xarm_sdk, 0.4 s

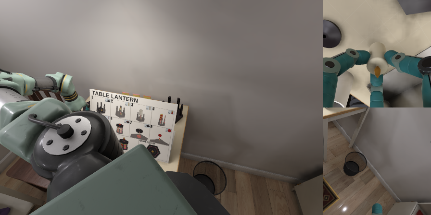R 380 -260 418, 34 78 -52, 92 -39 2, 142, tips 0 -82 147, 71 41 147, -71 41 147. L 45 731 83, 0 0 -100, 88 48 0, 20, tips 0 19 146, 16 -10 146, -14 -9 146. Base. Head 52 47. Camera 71 65 714, 42 54 -73, 79 -61 0
right.set_servo_cartesian([379.9, -259.7, 418.0, 178.2, -58.3, 68.7])
right.set_gripper_position(850)
right.move_thumb(0.0, -81.8, 146.7)
right.move_index(70.7, 40.8, 146.7)
right.move_middle(-70.7, 40.8, 146.7)
left.set_servo_cartesian([44.9, 731.0, 83.1, -180.0, -0.1, 118.4])
left.set_gripper_position(122)
left.move_thumb(0.0, 19.3, 145.6)
left.move_index(15.7, -9.5, 146.3)
left.move_middle(-14.3, -9.0, 145.8)
base.move(0.0, 0.0, 0.0)
head.move(52.3, 47.1)

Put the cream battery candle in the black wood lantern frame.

right.set_servo_cartesian([379.8, -260.1, 417.6, 178.1, -58.4, 68.7])
left.set_servo_cartesian([52.5, 709.4, 197.0, -179.7, -0.1, 121.2])
left.set_gripper_position(141)
left.move_thumb(0.0, -10.8, 126.9)
left.move_index(-21.3, 12.4, 114.2)
left.move_middle(20.6, 12.2, 115.9)
